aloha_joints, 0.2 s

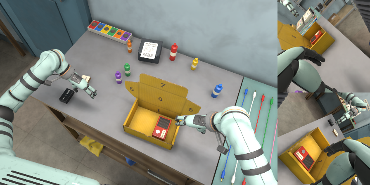R joints 62 63 -36 102 130 -90 -23, 495 -180 195, 17 1 -98, -7 100 0, 81, tips 13 -11 103, 18 89 104, 4 89 105. L joints 38 60 -12 96 133 -109 -19, 471 292 128, 0 -1 -100, -10 99 -1, 73, tips 13 3 104, 18 -82 105, 3 -82 105. Torso joints 234. Base. Camera 169 -136 903, 46 24 -86, 44 -90 -1
[0.666, 1.043, -0.205, 1.684, 2.322, -1.904, -0.335, 0.90, 0.013, 0.003, 0.104, 0.018, -0.082, 0.105, 0.003, -0.082, 0.105, 1.084, 1.099, -0.623, 1.779, 2.274, -1.575, -0.407, 1.00, 0.013, -0.011, 0.103, 0.018, 0.089, 0.104, 0.004, 0.089, 0.105, 0.234, 0.000, 0.000, 0.000]

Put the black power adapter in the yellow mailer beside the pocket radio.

[0.589, 1.093, -0.144, 1.589, 2.372, -1.935, -0.463, 0.90, 0.013, 0.003, 0.104, 0.018, -0.082, 0.105, 0.003, -0.082, 0.105, 1.084, 1.099, -0.623, 1.777, 2.274, -1.576, -0.407, 1.00, 0.013, -0.010, 0.103, 0.018, 0.088, 0.104, 0.004, 0.089, 0.105, 0.234, 0.000, 0.000, 0.000]
